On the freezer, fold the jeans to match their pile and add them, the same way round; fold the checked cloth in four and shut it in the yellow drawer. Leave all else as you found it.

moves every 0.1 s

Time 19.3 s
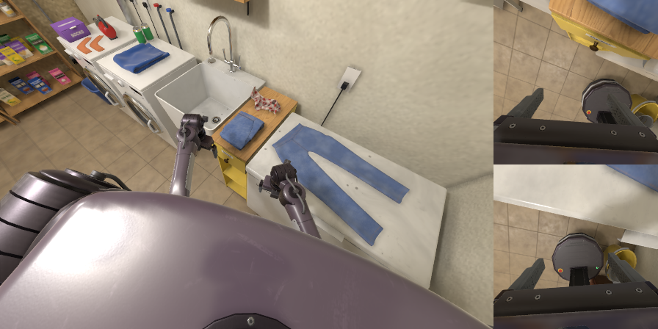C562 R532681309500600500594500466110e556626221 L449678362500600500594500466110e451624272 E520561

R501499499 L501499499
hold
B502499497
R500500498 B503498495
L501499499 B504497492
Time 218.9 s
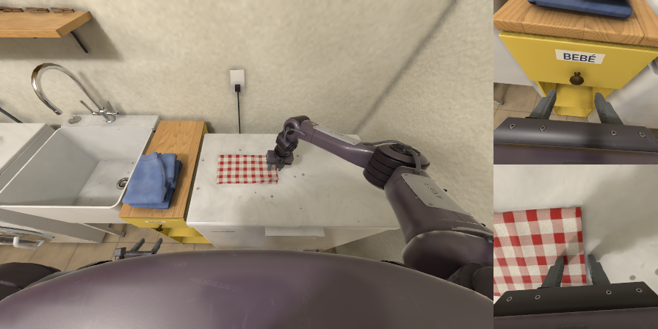C556 R535675360492599506600508501040e585581302 L400694282499565576600500501066e454612193 E500556

hold
R500502498500500500497
hold
R500502498500500501496
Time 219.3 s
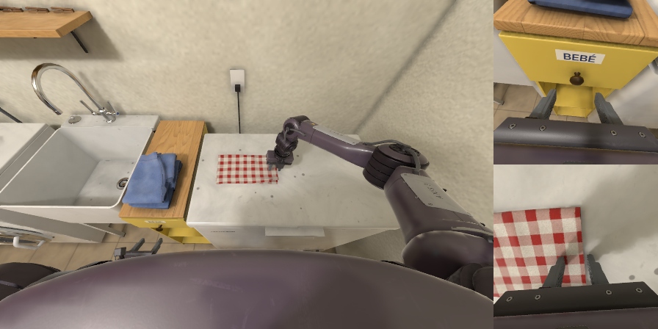C556 R535675360492600506600508501037e585581302 L400694282499565576600500501066e454612193 E500556

hold
R498501498500500501497
hold
R498501498500500501497
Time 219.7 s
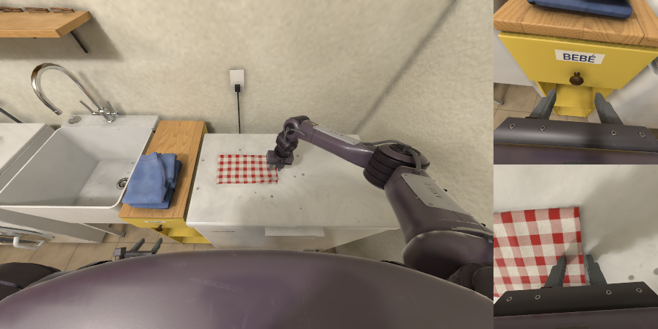C556 R535675360492599506600508501031e585581301 L400694282499565576600500501066e454612193 E500556

hold
R498501499500500501497
hold
R498501499500500501497
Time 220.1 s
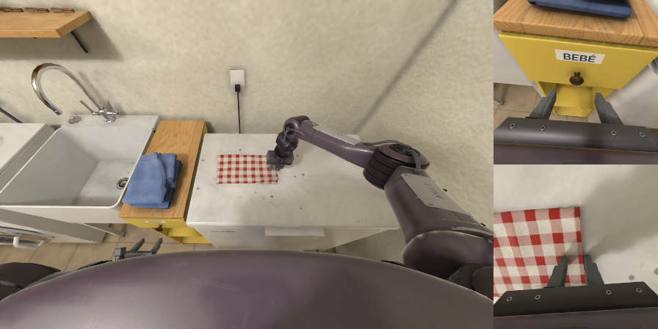C556 R535675360492599506600508501026e585581302 L400694282499565576600500501066e454612193 E500556

hold
R499501499500500501497
hold
R499501499500500501497
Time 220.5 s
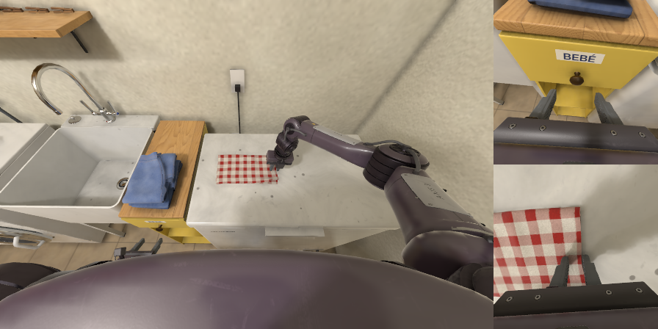C556 R535675360492599506600508501020e585581302 L400694282499565576600500501066e454612193 E500556

hold
R499501498500500500497
hold
R499501499500500501497
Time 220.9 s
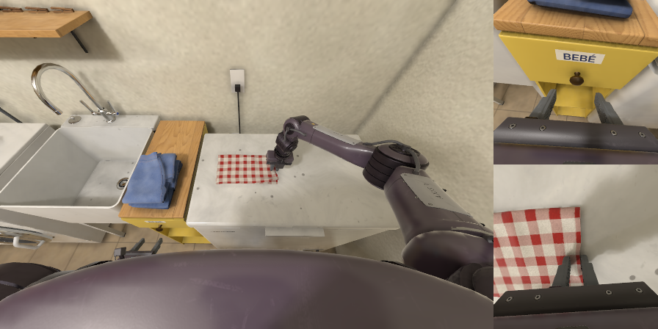C556 R535675359492599506600508501015e585581301 L400694282499565576600500501066e454612193 E500556

hold
R500501499500500500497
hold
R500501499500500500497
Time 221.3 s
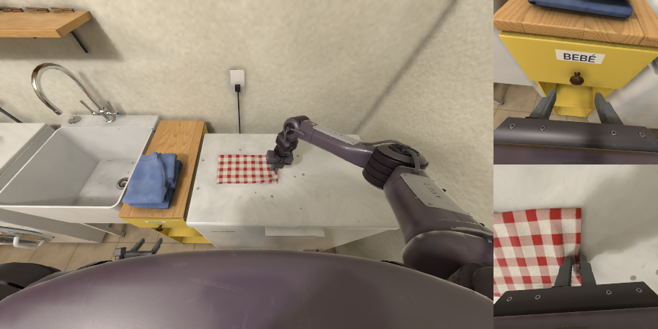C556 R535675360491599506600509501011e585581302 L400694282499565576600500501066e454612193 E500556

hold
R501501498501500500497
hold
R501501498500500500497
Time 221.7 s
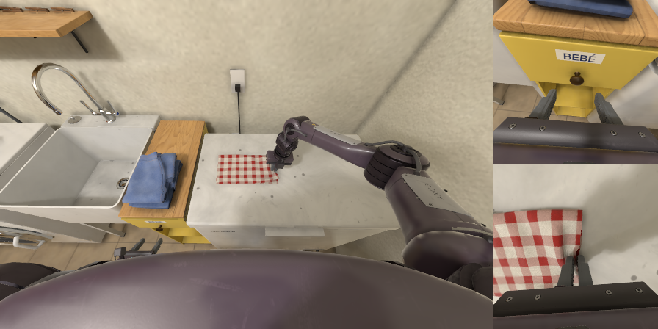C556 R535675360491599507600509501002e585581301 L400694282499565576600500501066e454612193 E500556

hold
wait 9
R501499499500500500497
R501496499
R500492499
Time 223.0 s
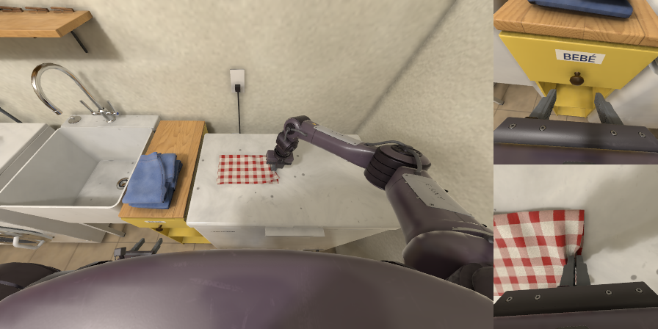C556 R535674359491599507600509501002e586581301 L400694282499565576600500501066e454612192 E500556

R498487499502500499504e503492502
R496482499503500499500
R495481499502500498500
R497488499
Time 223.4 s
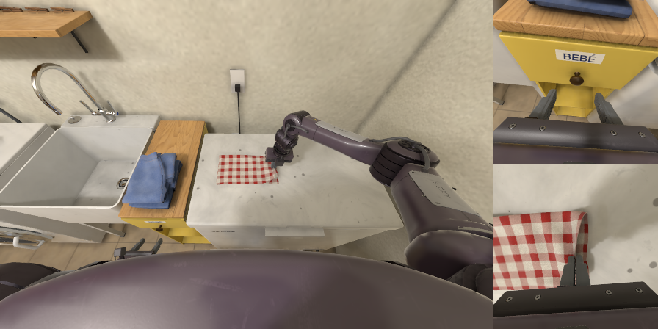C556 R533668359493599509600507501002e587578302 L400694282499565576600500501066e454612192 E500556

hold
hold
hold
hold
hold
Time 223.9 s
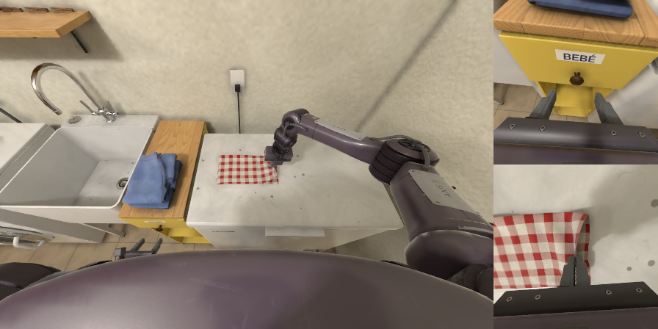C556 R533667359493599509600507501002e587578302 L400694282499565576600500501066e454612192 E500556

R502507499498500501500
R505514499495500502500
R505515499494500502500
R504512499495500502500
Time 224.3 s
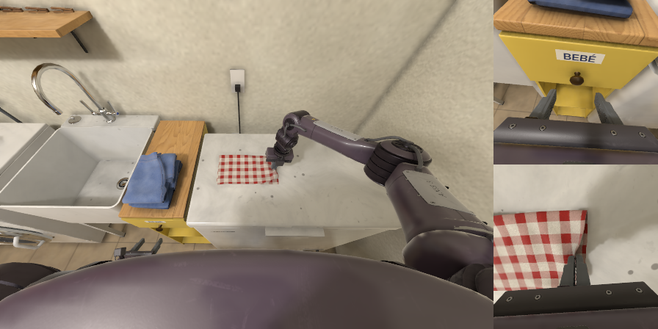C556 R534672359491600503600509501002e584579303 L400694282499565576600500501066e454612192 E500556

R503508498497499503500
R502505498498499503500
hold
hold
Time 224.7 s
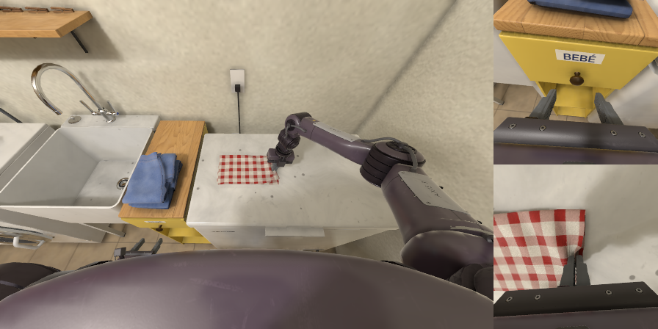C556 R535674359487599500599513501002e583580303 L400694282499565576600500501066e454612192 E500556

hold
R498499499500500501540
R496498499500500501540
R494497499500500501540
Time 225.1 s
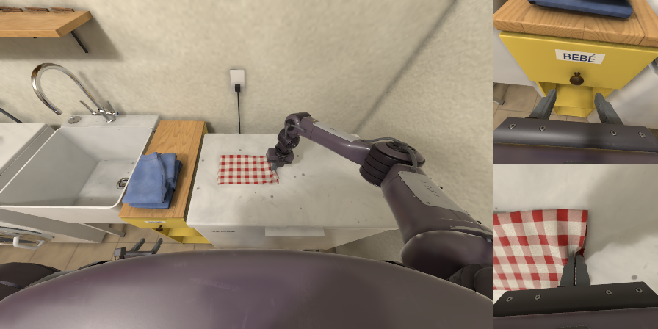C556 R534674359487599499599513501002e583580303 L400694282499565576600500501066e454612192 E500556

R493497499500500501540
R495498499500500499540
R497499499500500498531
hold
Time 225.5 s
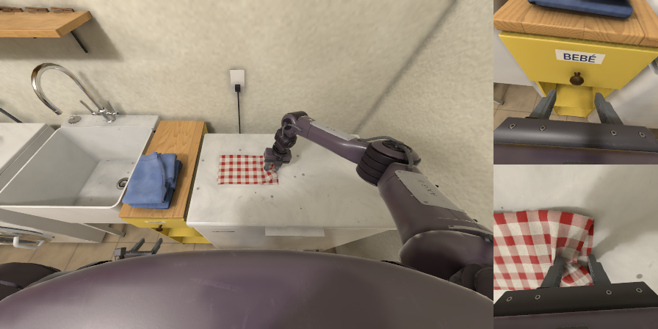C556 R532673359488599499599512501043e581580303 L401694282499565576600500501066e454612192 E500556

hold
hold
hold
hold
R500500500500500499497
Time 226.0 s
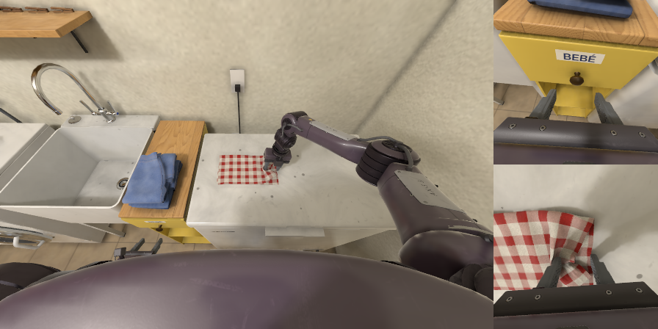C556 R532674359488599499599512501050e581580303 L400694282499565576600500501066e454612192 E500556

R500501501500500498500
hold
R501500499
R501500499500500500497
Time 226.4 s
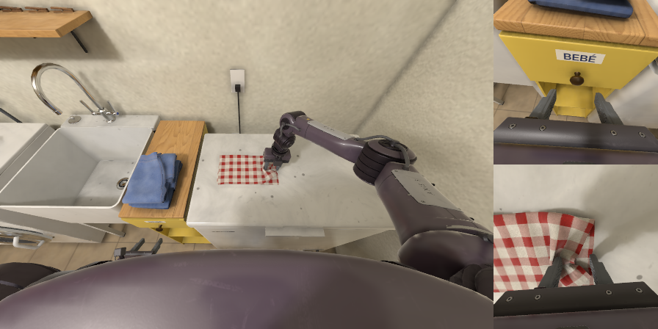C556 R532674360489599499599511501043e579580304 L401694282499565576600500501066e454612192 E500556

hold
R501499499500500500497
hold
R500499499500500500497
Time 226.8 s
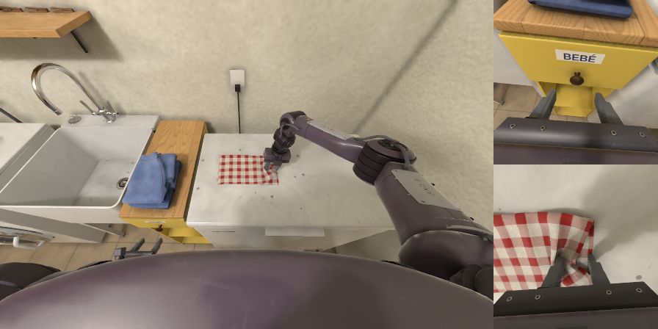C556 R532674360490599499599510501037e579580304 L400694282499565576600500501066e454612192 E500556

hold
R500499498501500500497
R501499498
R504499498500500500497
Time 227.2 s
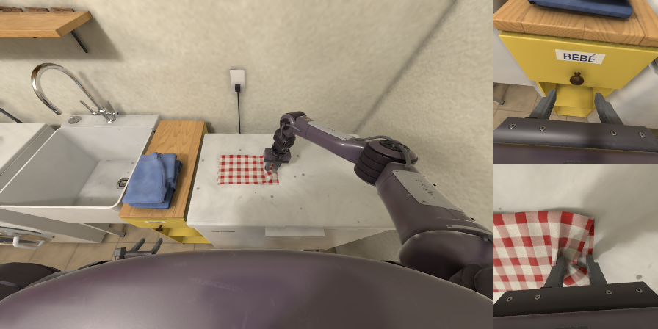C556 R532674360490599500599510501031e580580304 L400694282499565576600500501066e454612192 E500556

R507499499
R508499499500500500497
R508499498
R507500498500500500497
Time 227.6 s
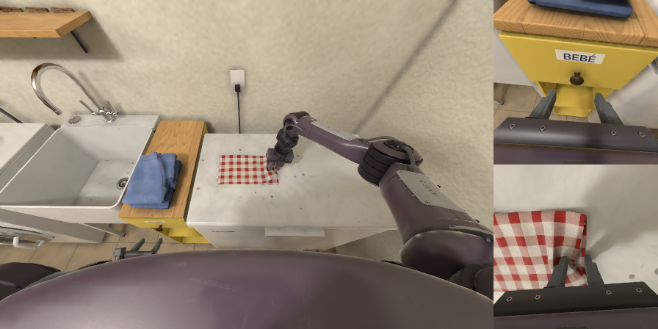C556 R535674359490599499599510501025e582580303 L400694282499565576600500501066e454612192 E500556

R507500498
R504499499500500500497
R501499499
R500499499500500500497
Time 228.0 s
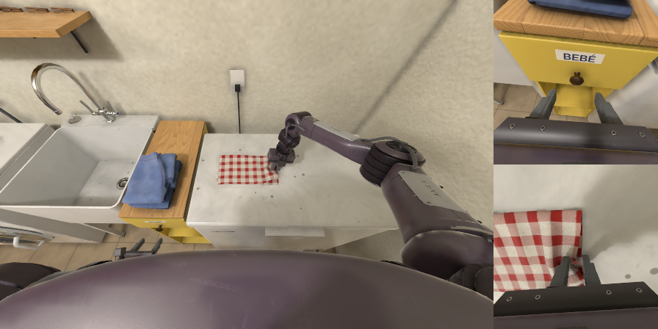C556 R537674359490599499599510501019e583580303 L400694282499565576600500501066e454612192 E500556

hold
R500499499500500500497
hold
R500499499500500500497
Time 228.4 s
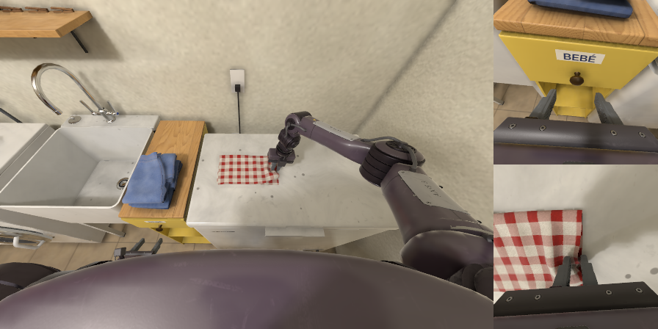C556 R536674359490599499599510501013e583580303 L400694282499565576600500501066e454612192 E500556

hold
R500499499500500500497
hold
R501500499500500500497
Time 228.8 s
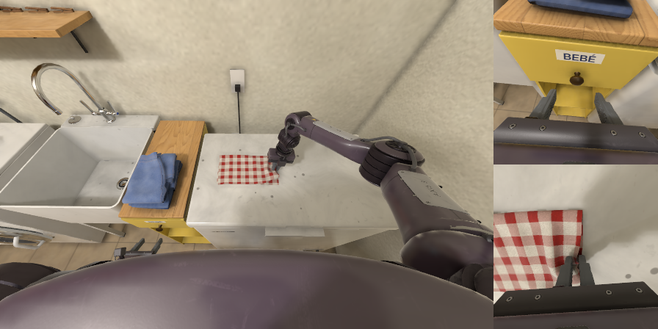C556 R536674359490599499599510501005e583580303 L400694282499565576600500501066e454612192 E500556

hold
R500499498501500500497
R500499498
hold
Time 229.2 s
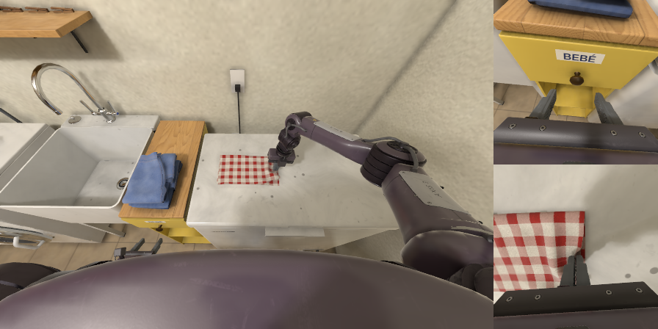C556 R537674359490599500599510501002e583580303 L400694282499565576600500501066e454612192 E500556

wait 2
R502500499500500500520
R505499499
R507498499
R508497499
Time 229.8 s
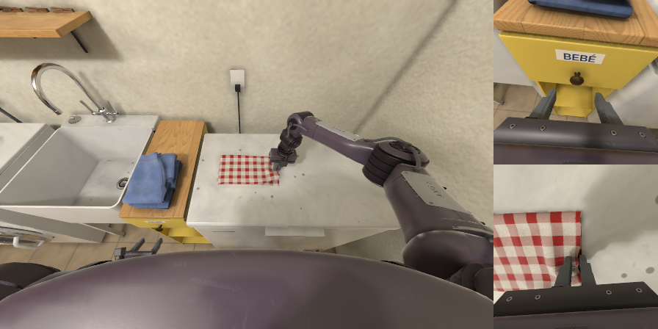C556 R538673359490599500599510501020e584580302 L400694282499565576600500501066e454612192 E500556

R507492500
R505486499502501500500
R503480496504501500500
R502476493504500500500e518491495
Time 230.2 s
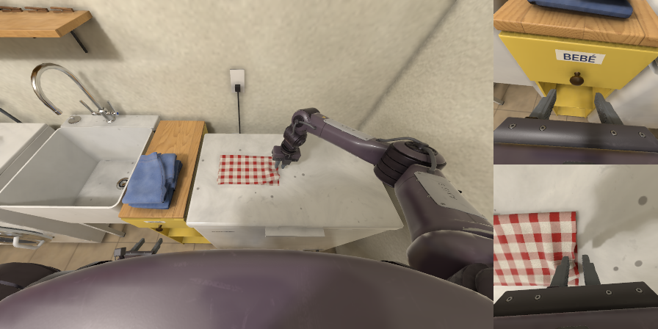C556 R541667358490599503599510501022e590578300 L400694282499565576600500501066e454612192 E500556

R497473491505500500500e518490494
R493474490506501500500e516491494
R495483493
R499494497501500500500
